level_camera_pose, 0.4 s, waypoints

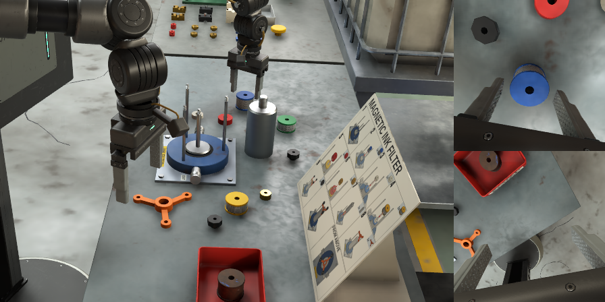R -117 664 966, 0 100 0, -38 0 -92, 110. L 102 893 1775, 0 100 0, -87 0 50, 69. Base. Camera 947, 3 53 85, 100 -5 0
R471666492500600500462500408110 L525723694500600500413500550069 B500500500

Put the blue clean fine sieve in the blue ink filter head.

L525727694500600500413500550029
